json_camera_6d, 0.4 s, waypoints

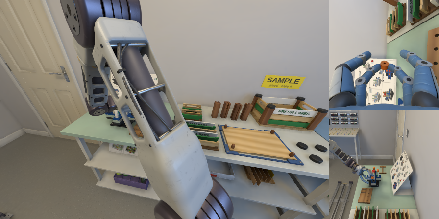R -129 -40 698, 65 -8 76, -1 99 11, 65, tips 18 -36 146, 18 45 149, -18 16 149, -18 -16 149. Base. Head -52 31. Camera 511, 0 -86 -51
{"arm": {"position": [-0.129, -0.040, 0.698], "rotation": [0.763, 0.083, -0.641, -0.012, 0.993, 0.114], "gripper": 0.065, "thumb": [0.018, -0.036, 0.146], "index": [0.018, 0.045, 0.149], "middle": [-0.018, 0.016, 0.149], "ring": [-0.018, -0.016, 0.149]}, "base": [0.000, 0.000, 0.000], "head": [-0.915, 0.541]}

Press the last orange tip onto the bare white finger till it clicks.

{"arm": {"position": [-0.103, -0.043, 0.713], "rotation": [0.550, 0.510, -0.661, -0.418, 0.854, 0.311], "gripper": 0.065, "thumb": [0.018, -0.037, 0.146], "index": [0.018, 0.044, 0.149], "middle": [-0.018, 0.004, 0.145], "ring": [-0.018, -0.004, 0.145]}, "base": [0.000, 0.000, 0.000], "head": [-0.915, 0.541]}
